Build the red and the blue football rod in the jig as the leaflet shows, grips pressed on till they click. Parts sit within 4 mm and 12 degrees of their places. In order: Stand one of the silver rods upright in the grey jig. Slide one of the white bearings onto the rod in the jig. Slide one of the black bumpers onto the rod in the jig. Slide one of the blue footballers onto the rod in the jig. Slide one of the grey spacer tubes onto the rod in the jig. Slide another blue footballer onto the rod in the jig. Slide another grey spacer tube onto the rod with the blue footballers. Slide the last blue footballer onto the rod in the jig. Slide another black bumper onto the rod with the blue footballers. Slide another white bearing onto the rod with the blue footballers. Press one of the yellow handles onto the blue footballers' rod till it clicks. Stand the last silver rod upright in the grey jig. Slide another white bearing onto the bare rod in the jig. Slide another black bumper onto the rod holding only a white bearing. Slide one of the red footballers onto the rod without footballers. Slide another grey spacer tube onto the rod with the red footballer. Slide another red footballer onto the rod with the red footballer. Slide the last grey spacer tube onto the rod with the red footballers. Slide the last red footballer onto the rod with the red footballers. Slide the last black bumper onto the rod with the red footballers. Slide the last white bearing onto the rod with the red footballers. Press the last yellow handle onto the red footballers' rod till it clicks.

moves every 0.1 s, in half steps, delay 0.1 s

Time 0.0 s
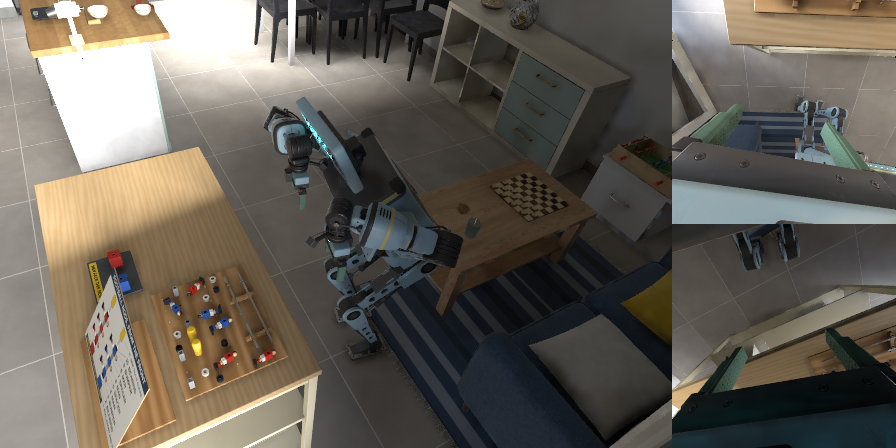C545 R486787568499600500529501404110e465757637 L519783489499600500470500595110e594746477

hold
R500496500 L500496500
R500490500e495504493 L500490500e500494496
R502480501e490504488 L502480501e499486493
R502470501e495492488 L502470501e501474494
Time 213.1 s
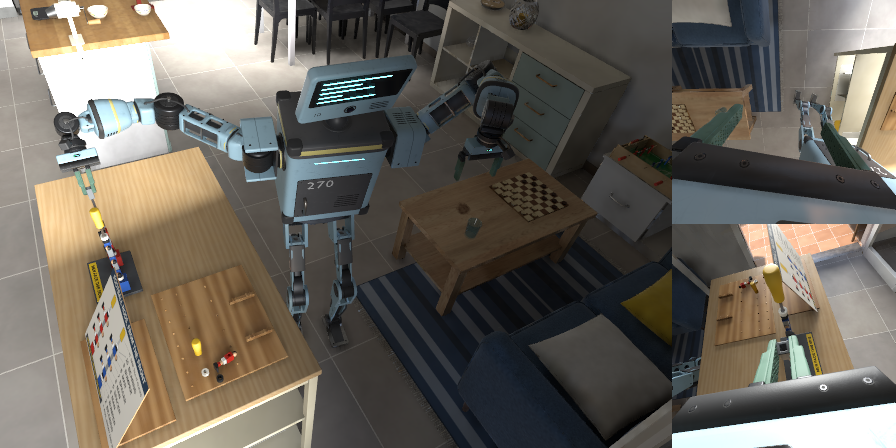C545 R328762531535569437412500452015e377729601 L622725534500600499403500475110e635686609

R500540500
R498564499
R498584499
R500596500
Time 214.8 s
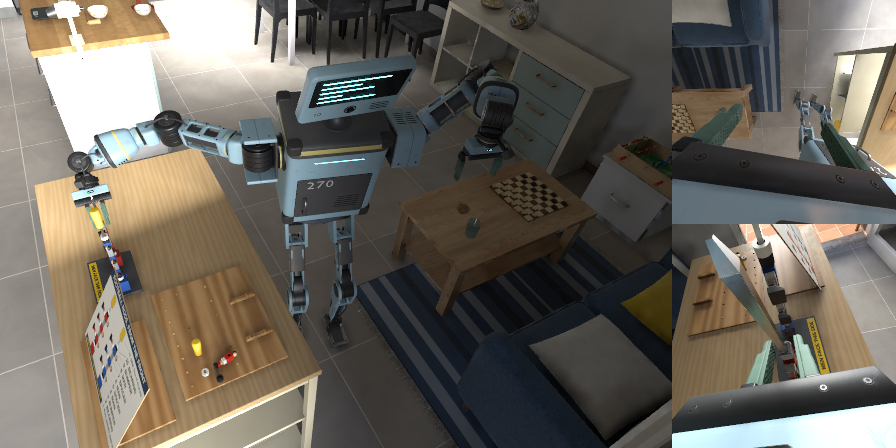C545 R328799531535569436412500452027e376746600 L622725534500600499403500475110e635686609

R483478534
R485466546502498501500
R496460552502494501503
R532450548502486501500
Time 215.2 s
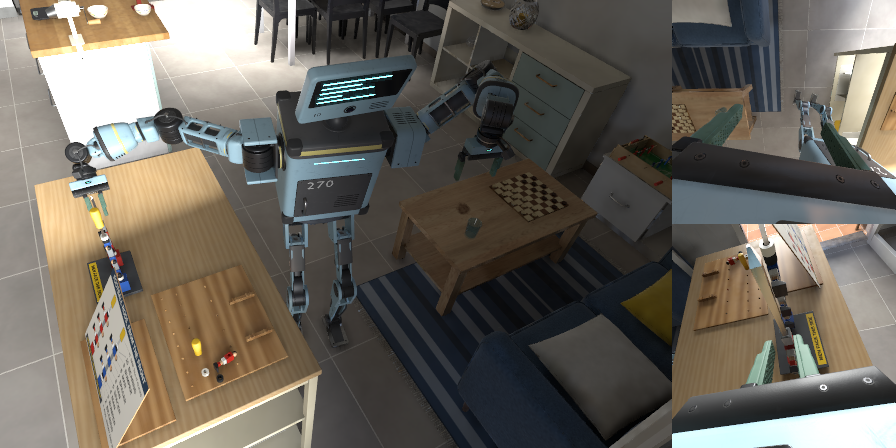C545 R325794539536569437413500451027e376744601 L622725534500600499403500475110e635686609

R570444538504478502500
R602450516506472505500
R617462490506468505500
R619476464507464504500e522472527
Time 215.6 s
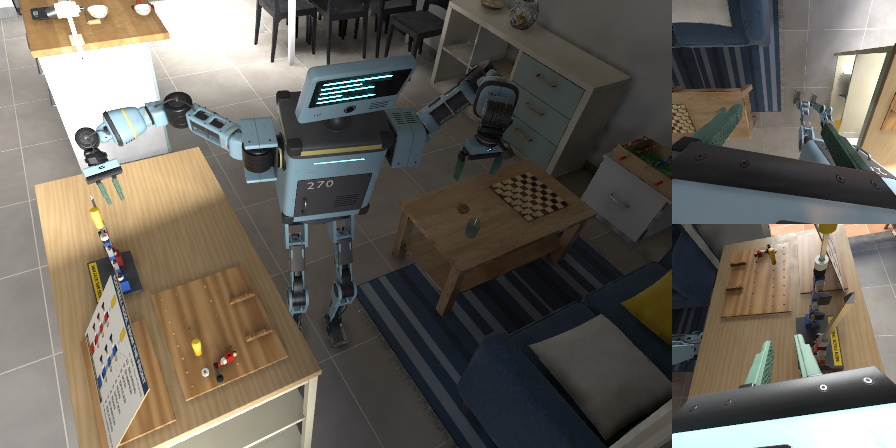C545 R342783545543573447423499436030e382735612 L622725534500600499403500475110e635685609

R615488446506462505500
R610500435506460505500
R604510427506456505500
R598518422505454507500
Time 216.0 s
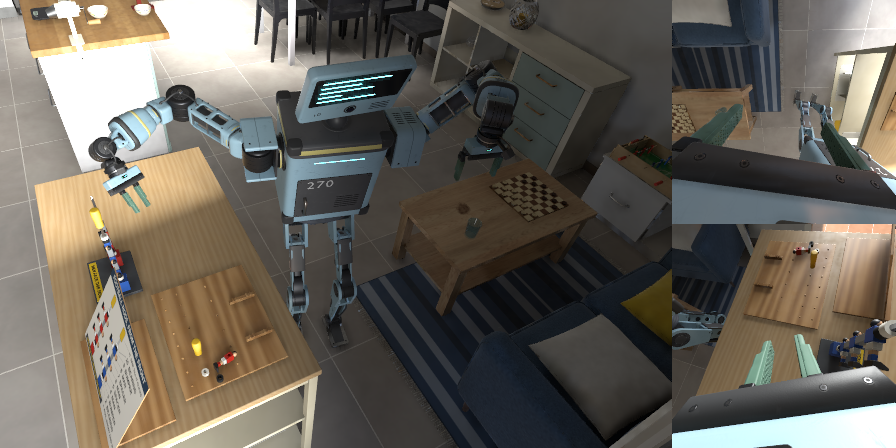C545 R367781533553577465445500417030e384729614 L622725534500600499403500475110e635685609

R593522419504454509500
R587526416502454510500
R582530414502454510500
R578534412502454510500
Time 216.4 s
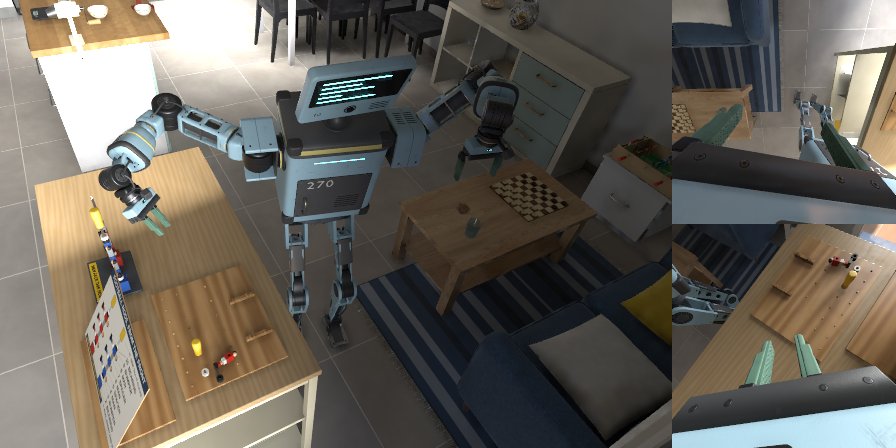C545 R387786515556582487478500403030e376728598 L622725534500600499403500475110e635685609

R575538410501454512500
R570542410499456511500e482540372
R568544411499456511500
R568544411497456510500
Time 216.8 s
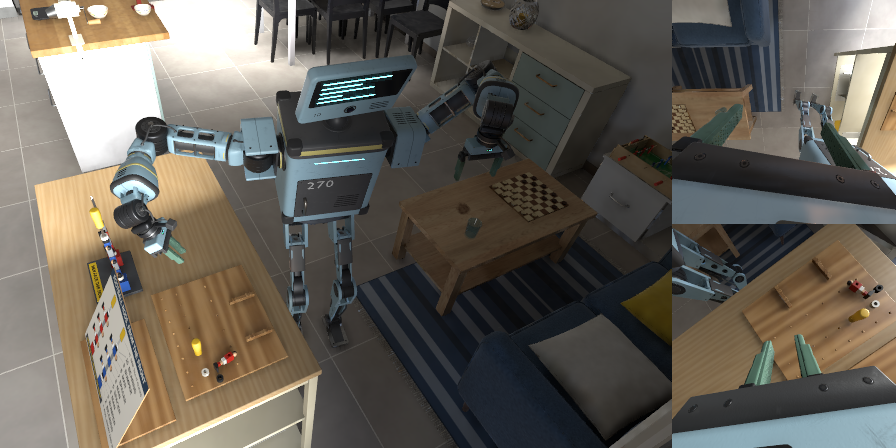C545 R403795495550587507513501401030e371734571 L622725534500600499403500475110e635685609

R566548410495458509500
R564552409495462509500
R564554409495464509500
R563558411495466509500
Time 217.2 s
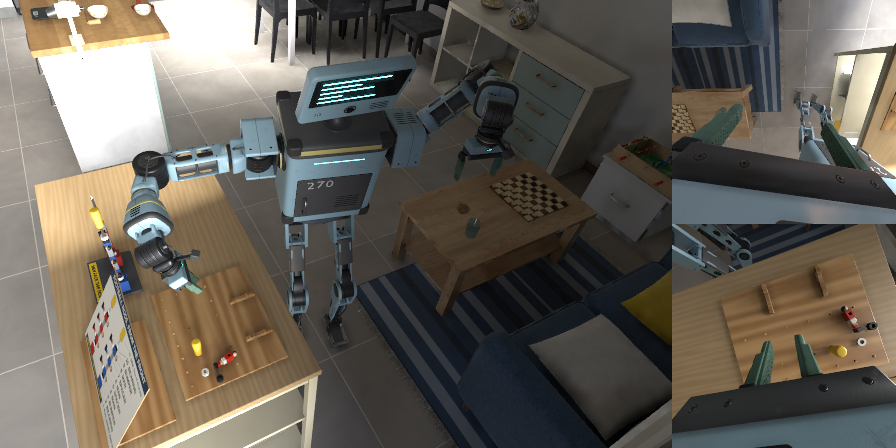C545 R417805475539590519543501410030e375745541 L622725534500600499403500475110e635686609

R563560411494468508500e566544392
R562564413495472506500
R560564416495478504500
R558568426496488503500
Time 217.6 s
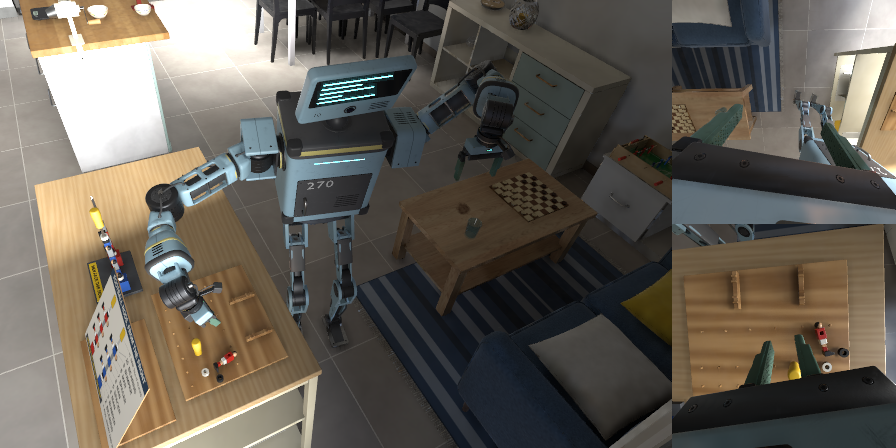C545 R430817458531592524562500421030e390756517 L622725534500600499403500475110e635686609

R550564438496496503500
R534552459
R518538478
R505520489
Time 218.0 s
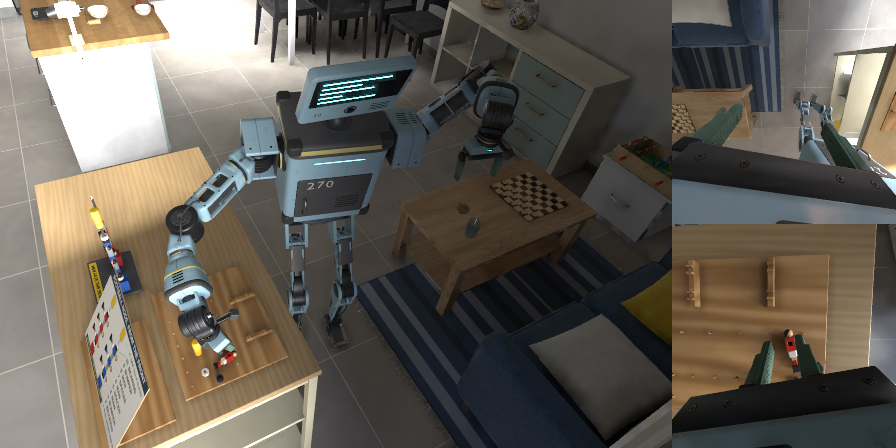C545 R441830445527593525566501425030e406764503 L622725534500600499403500475110e635686609

hold
R498500499500500500500
hold
hold
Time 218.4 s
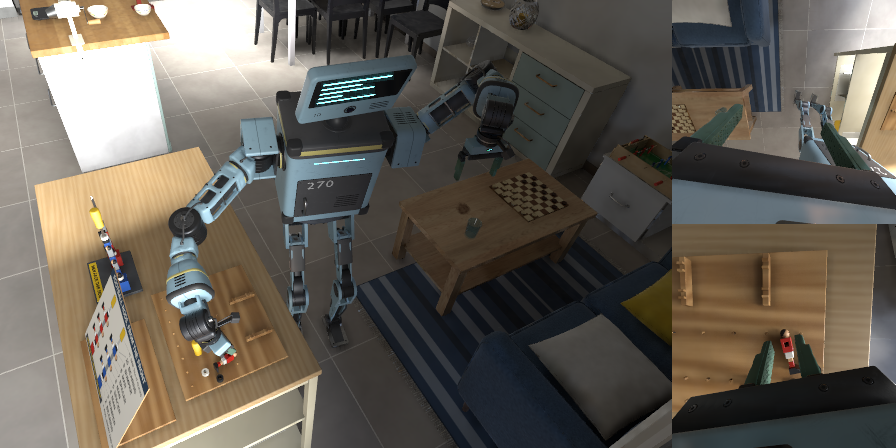C545 R442833443527593525566500425030e409765502 L622725534500600499403500475110e635686609

hold
R498518499
R498538499
R499550502
R500550500
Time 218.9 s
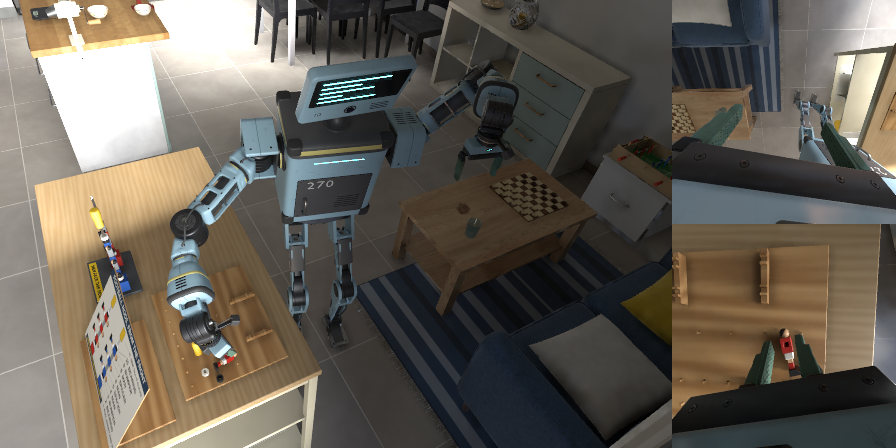C545 R441837443527593525566501425030e410767502 L622725534500600499403500475110e635686609

R500542500
R502530501
R500514500
hold
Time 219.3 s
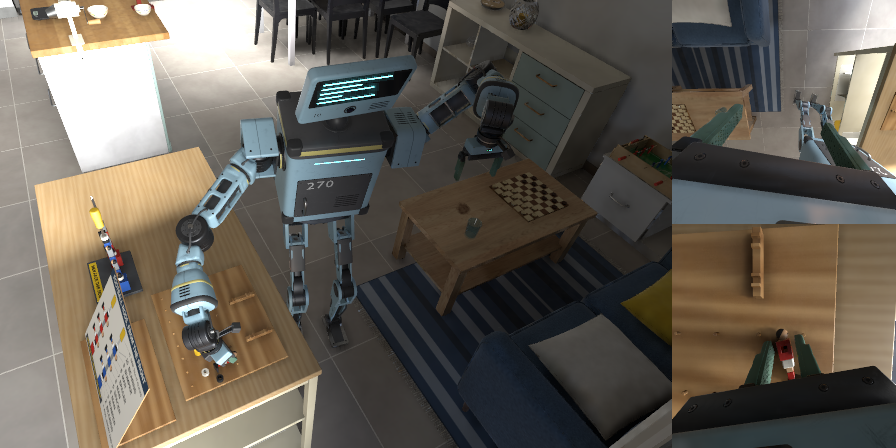C545 R441846443527593525566501425030e414771501 L622725534500600499403500475110e635686609

hold
R500502500500500500470
hold
hold
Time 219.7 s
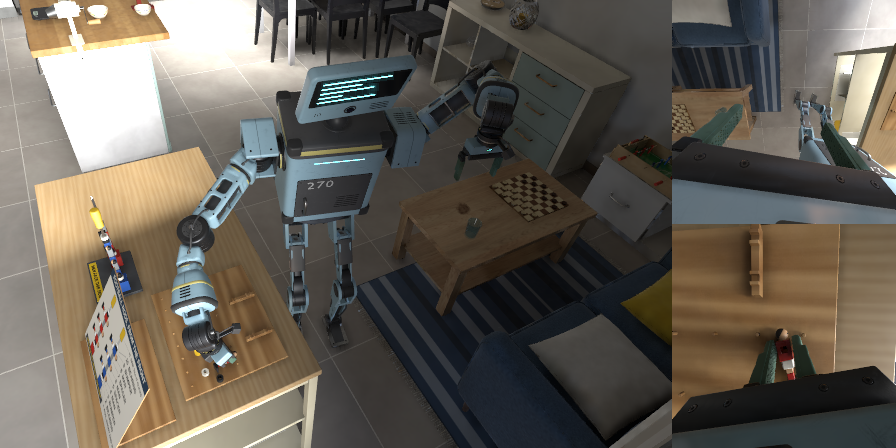C545 R441847443527593525566500425018e414771501 L622725534500600499403500475110e635686609

hold
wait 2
R498478504500502500500
R495454509500506500500
R485432526500512500500
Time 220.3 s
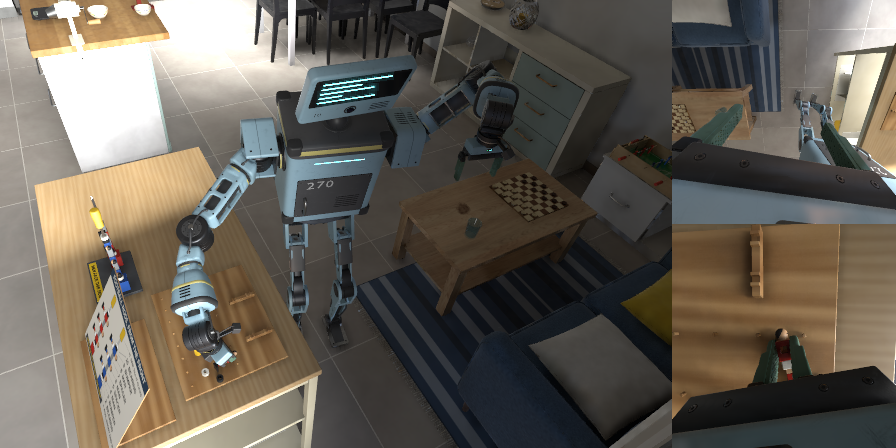C545 R441845443527593525566501425017e412770502 L622725534500600499403500475110e635686609

R476418546500520500500
R465410561501526498500
R457410572501530498500
R452412577501536498500
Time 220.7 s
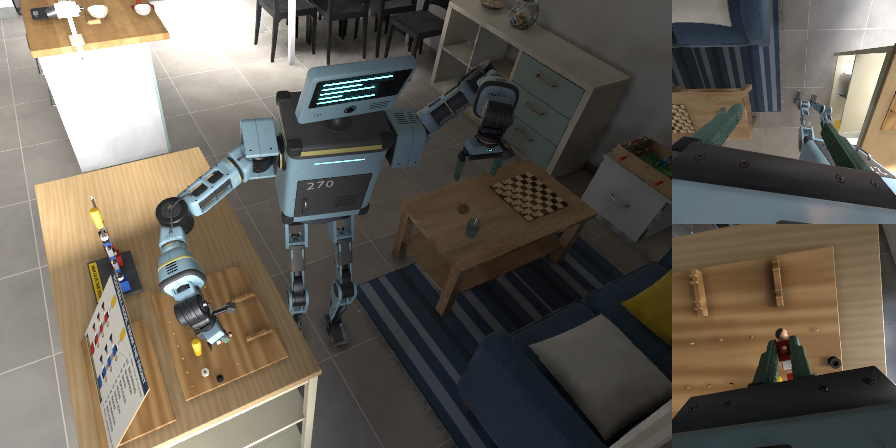C545 R438831451530593520557500418017e395761512 L622725534500600499403500475110e635686609

R448416577503538499500
R443420577503540499500
R441424576501544498500
R437424576501546498500
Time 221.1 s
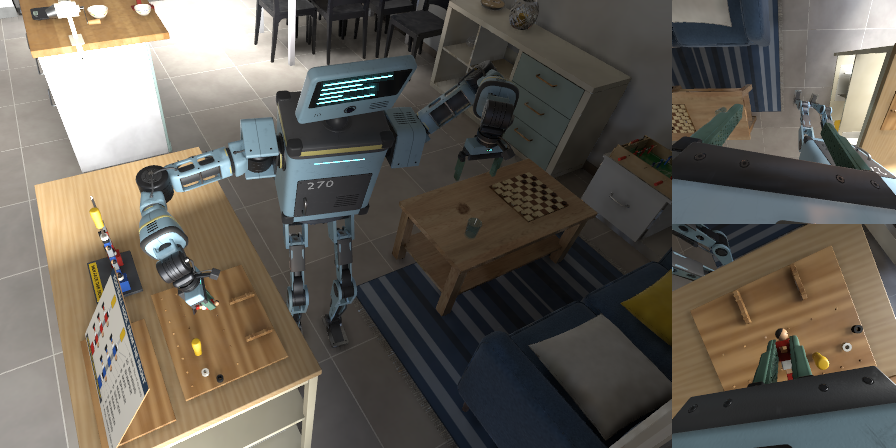C545 R425810469535593510528500404017e378749534 L622725534500600499403500475110e635686609

R431426575503546499500e470446621
R428428571500546500500e482456619
R426432570500548500500
R422436570503548499500
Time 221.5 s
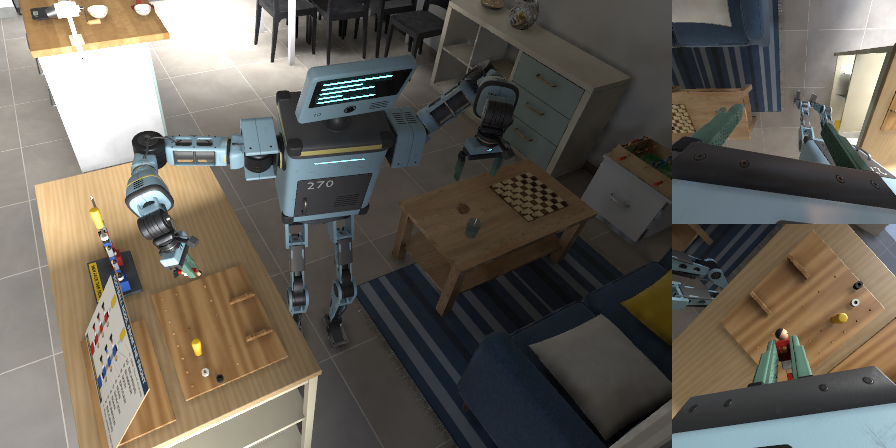C545 R410793486536593497493500400017e371737561 L622725534500600499403500475110e635685609

R418438568503548499500
R413438566500546500500
R409440564500544500500
R407444563500544500500e525484578
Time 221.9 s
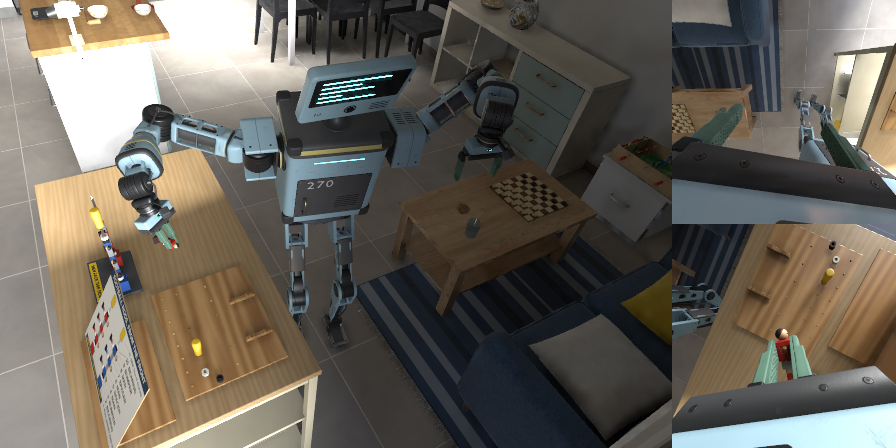C545 R395781499534593486461500408017e373729586 L622725534500600499403500475110e635685609

R405448559502544501500e525488566
R399452557502540501500
R396454555500538500500
R395458552499534502500
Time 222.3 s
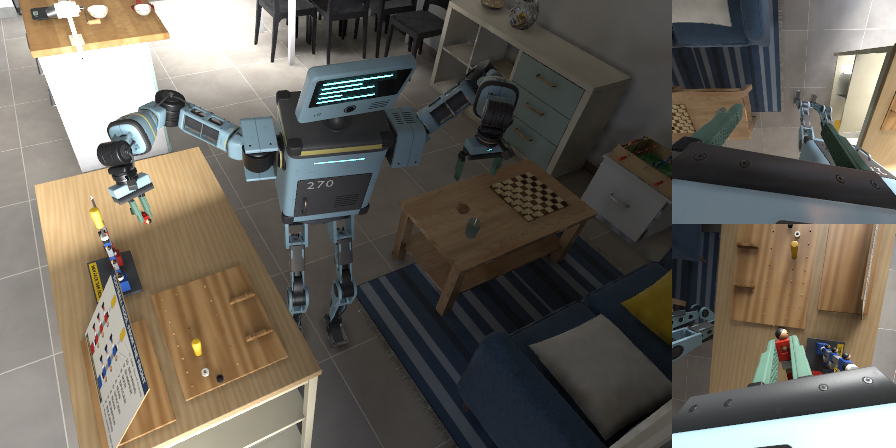C545 R371768515527593475430500428017e378725601 L622725534500600499403500475110e635685609

R391462550501530503500
R387468546502526501500
R387478541500522500500
R395492534
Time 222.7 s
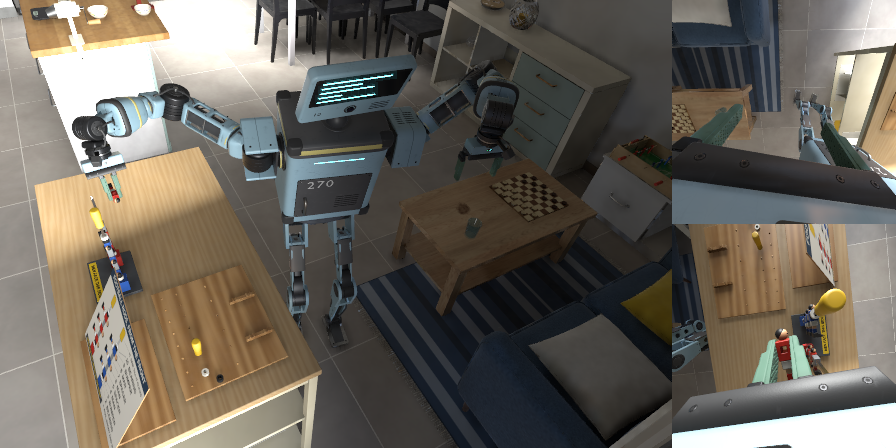C545 R350760525520593469416500445017e380722604 L622725534500600499403500475110e635685609

R412504527501504503500
R445520515
R475532505
R492530498
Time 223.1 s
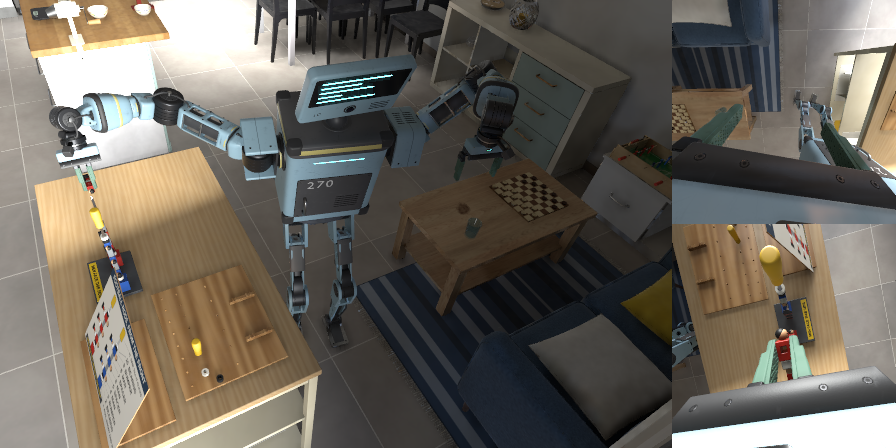C545 R328759532518593468412500452017e377723597 L621725534500600499403500475110e635685609

R499524497
R501520498
R500518500e497514501
R498510499
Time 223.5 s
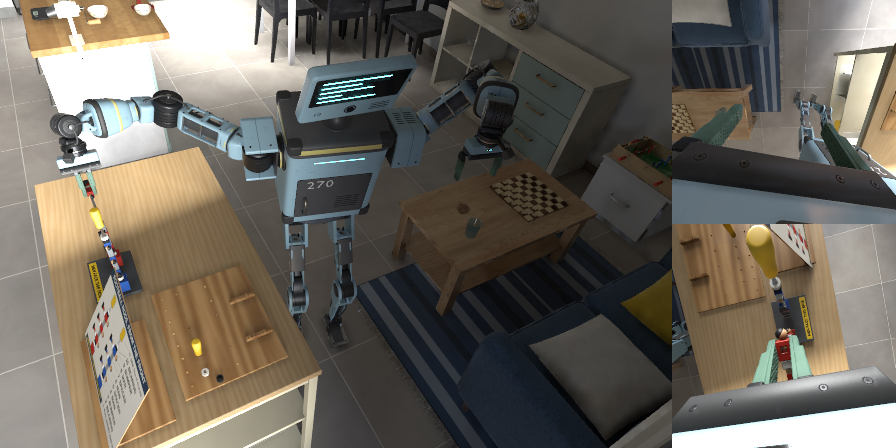C545 R328765532517593468412500452017e377725597 L622725534500600499403500475110e635685609

hold
R500500500
hold
hold
R500518500500500500509
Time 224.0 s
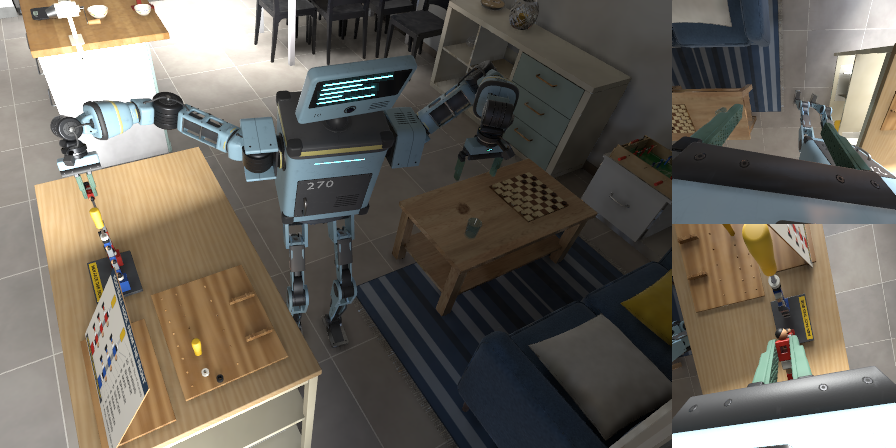C545 R327766532517593468412500452017e377726597 L622725534500600499403500475110e635686609

R500534500
R500536500495500497500
R500534500488500494500
R501542498475500487500
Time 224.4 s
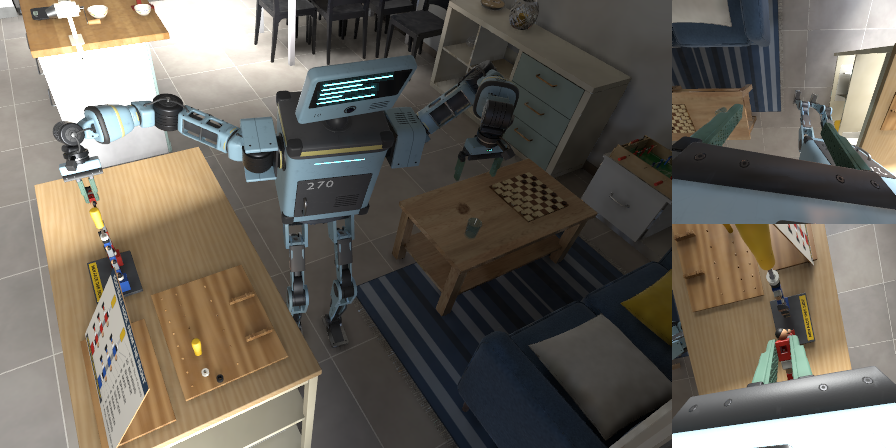C545 R327772532518593467412500452017e377729599 L622725534500600499403500475110e635686609

R503550499465500480500
R501552498462500478509
R501550498464500482500
R501544498473500486500
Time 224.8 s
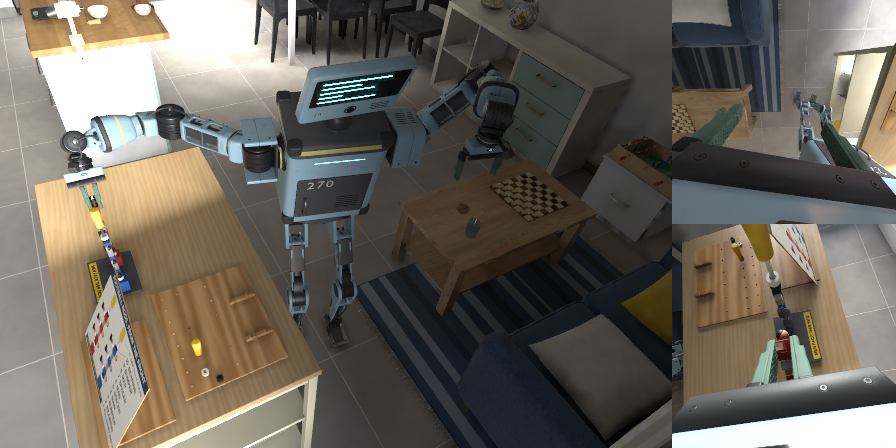C545 R328782532529579446412500452018e376742602 L622725534500600499403500475110e635686609

R500536500486500493500
R500530500
R500526500
R499514502500500500500
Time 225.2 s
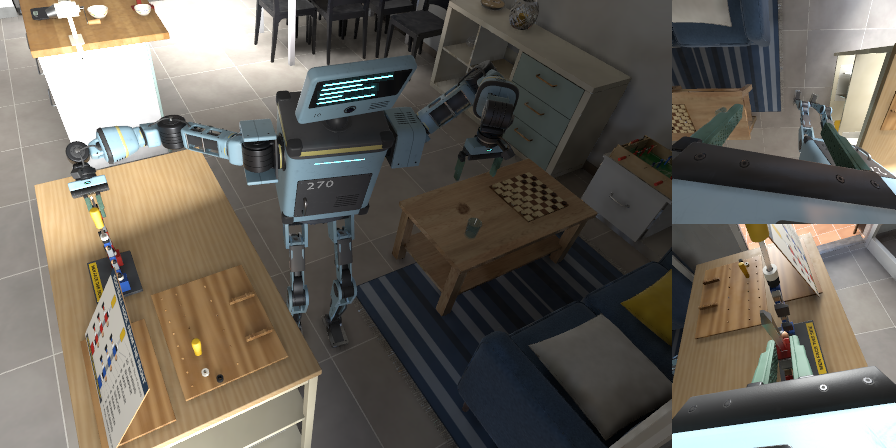C545 R328791531535569437412500452018e377751602 L622725534500600499403500475110e635686609

R499504502500500500511
R500500500
hold
hold
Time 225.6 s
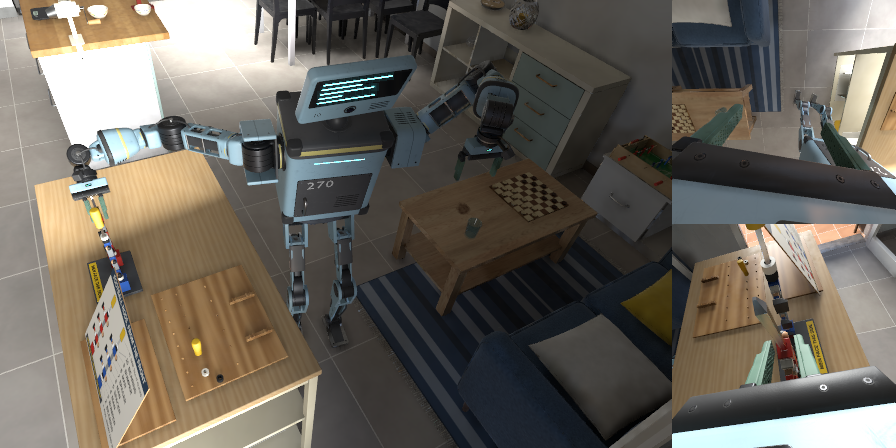C545 R328793532535569437412500452029e377752602 L622725534500600499403500475110e635686609

hold
hold
R492490516
R481478533
R474468547
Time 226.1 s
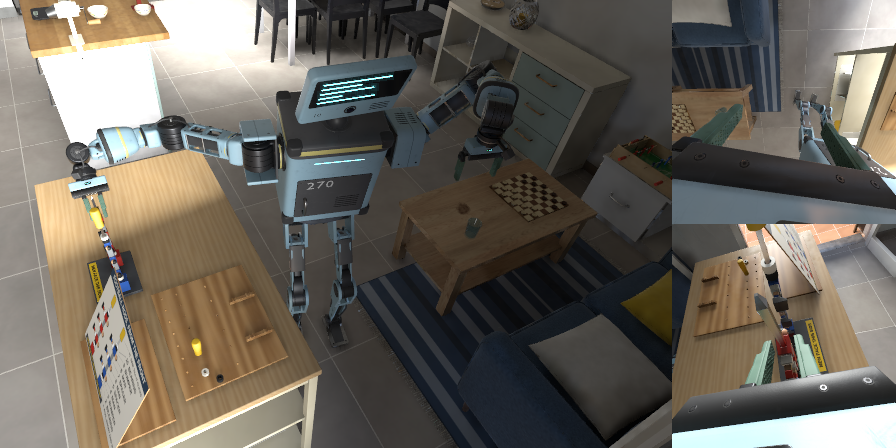C545 R327791534534569437412500452029e377751602 L622725534500600499403500475110e635686609

R473462553
R481458546
R494452533500498500503
R520434514502496501500
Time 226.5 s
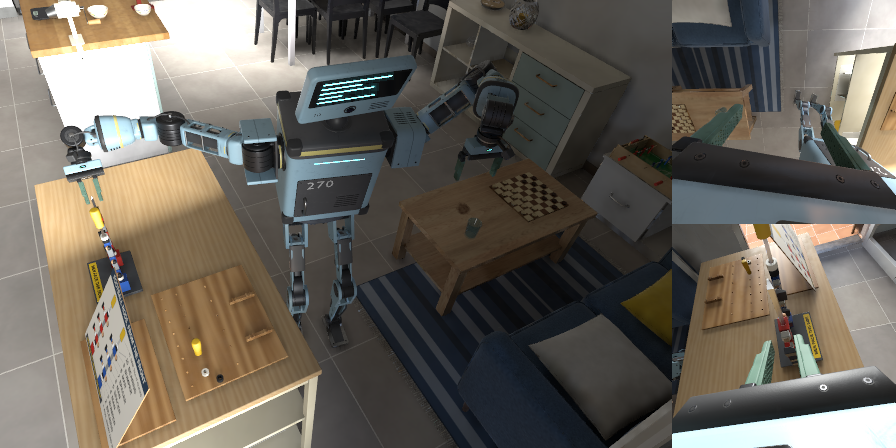C545 R322782544535569437412499452029e376747601 L622725534500600499403500475110e635686609

R544416498504496502500e518466540
R565410482505496503500
R576412469505494503500
R584420458505492503500
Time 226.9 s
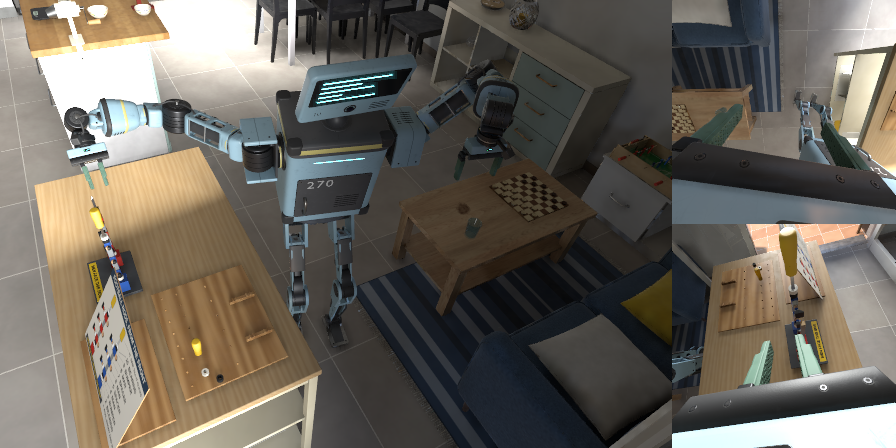C545 R333764543535572440414499449032e380739609 L622725534500600499403500475110e635685609

R589430449504492502500
R593444440504492502500
R596456434505490503500e504476497
R598468431505490503500e492498485
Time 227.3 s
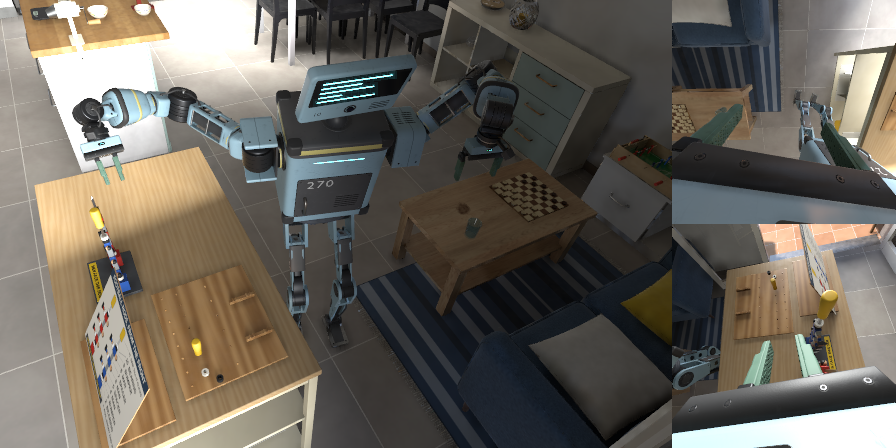C545 R352750531536575445417499444032e384730614 L622725534500600499403500475110e635685609

R596480425505492503500e486500475
R594494420505492503500e483488467
R594508417505490503500e481482459
R589520417504492505500e478484451
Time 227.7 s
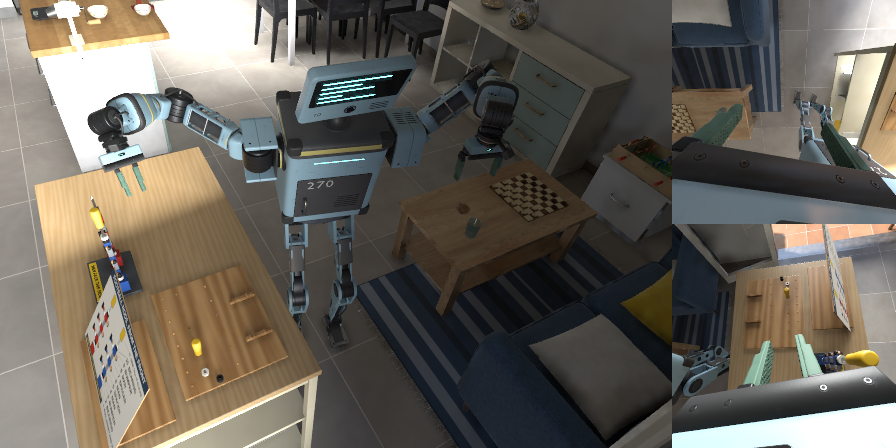C545 R374746514537579452421500439032e381728609 L622725534500600499403500475110e635685609

R584530415504492505500
R580540413505492503500
R577548414504492505500e480480425
R572556415503494504500
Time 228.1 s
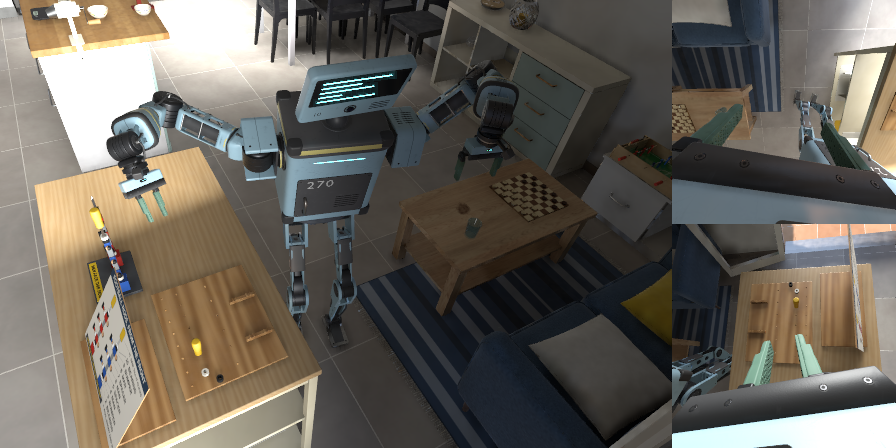C545 R390752498537582457425500434032e376724596 L622725534500600499403500475110e635685609

R569562416504496502500
R565566416502496501500
R560572416
R556576416499500502500
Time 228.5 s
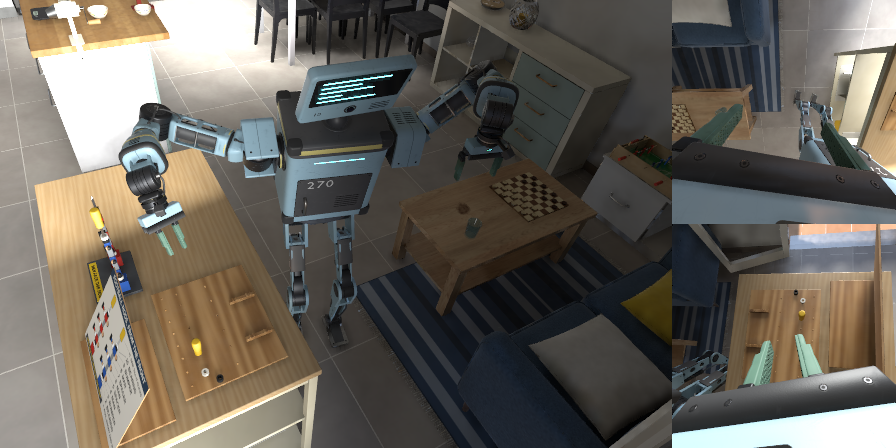C545 R408767477537584461428500431032e373724576 L622725534500600499403500475110e635685609

R553580417499500502500
R550584420
R547586421
R543588421
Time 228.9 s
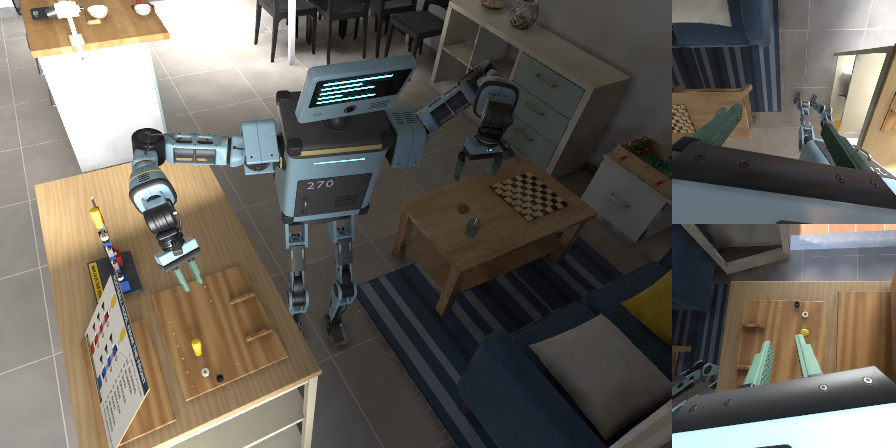C545 R420785460537585462428499430032e372733555 L622725534500600499403500475110e635685609

R540590422
R539594423
R536596424
R534600425e547570430
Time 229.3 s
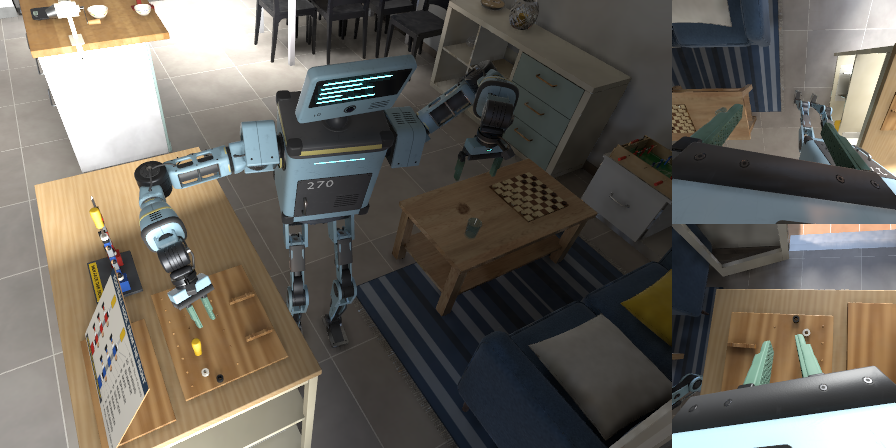C545 R428802445537585461428499430032e377750536 L622725534500600499403500475110e635685609

R532600429
R526594435
R521588446
R512568463
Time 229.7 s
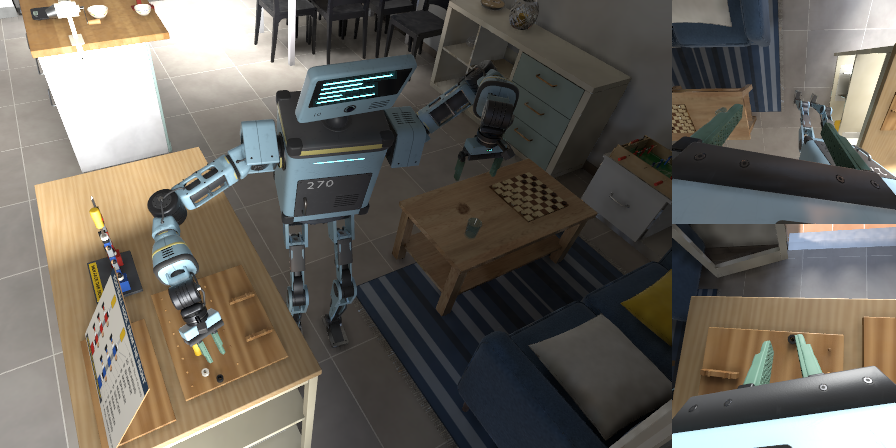C545 R436823429537585461429499430032e389765521 L622725534500600499403500475110e635685609

R504546479
R498524490
hold
hold
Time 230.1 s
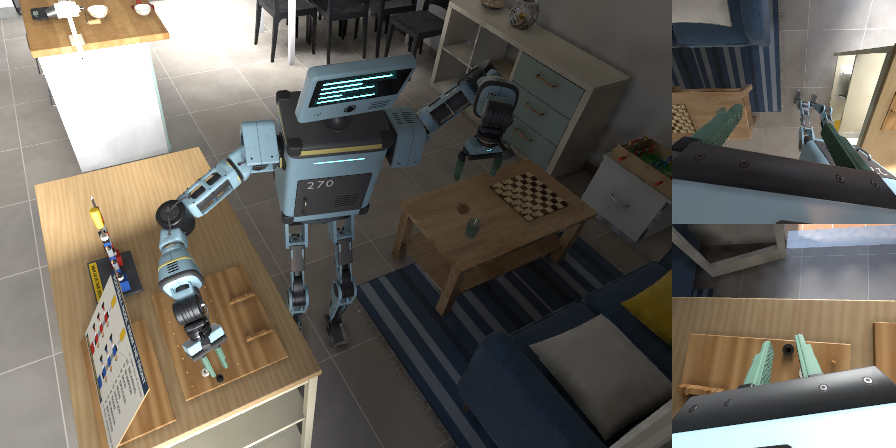C545 R438834424536585461428499430032e395771517 L622725534500600499403500475110e635685609

hold
hold
R500518500
R500536500
R500550500
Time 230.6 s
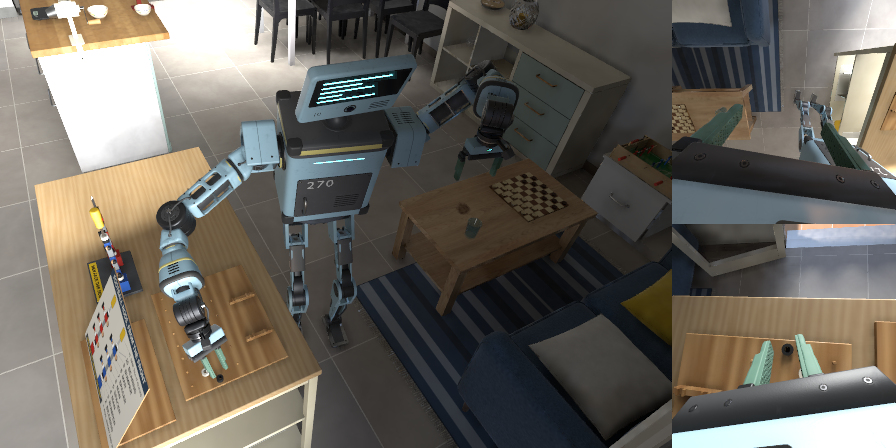C545 R437835424536585461428498430032e396772517 L622725534500600499403500475110e635685609

R500552500
R500542500
R499528502
R499516502
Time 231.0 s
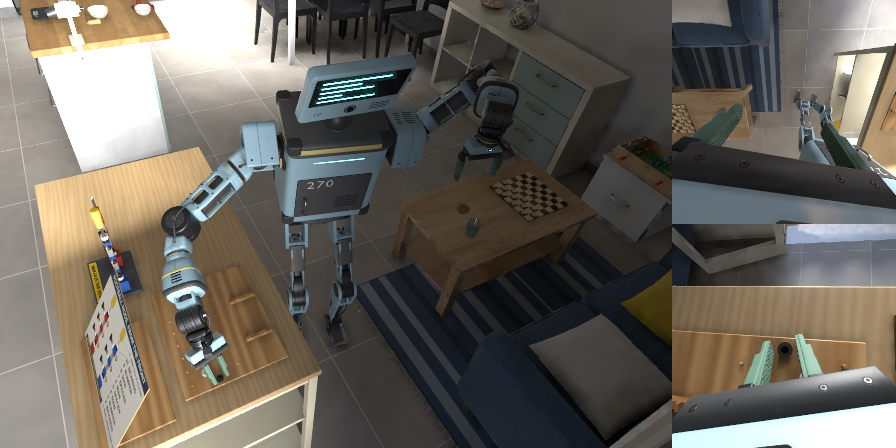C545 R437846424536585461428498430032e399777516 L622725534500600499403500475110e635685609

hold
hold
R501498498500500500468
hold
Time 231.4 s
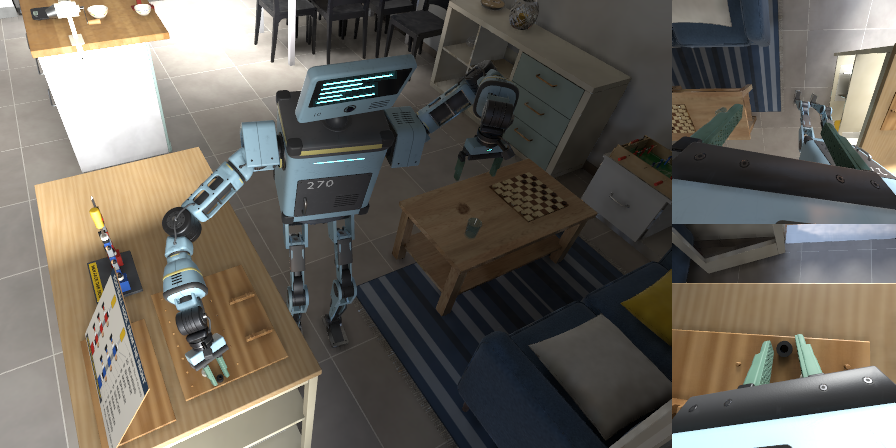C545 R437848424536585461428498430032e399778516 L622725534500600499403500475110e635685609

R500500500
hold
hold
hold
R498480504
